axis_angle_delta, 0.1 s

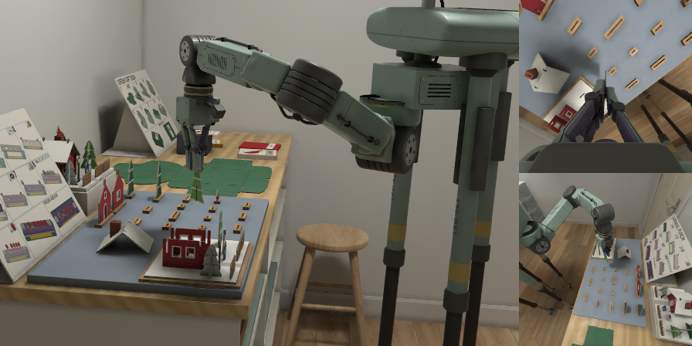R 617 -136 176, 0 0 -100, -92 -39 0, 3. Base. Camera 958 1400 516, -30 -93 -22, -96 29 5

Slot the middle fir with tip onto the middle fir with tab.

position: -0.5 2.5 0.7; rotation: -0.01 0.00 1.00 9.5; gripper: 0.0
base: 0.0 0.0 0.0
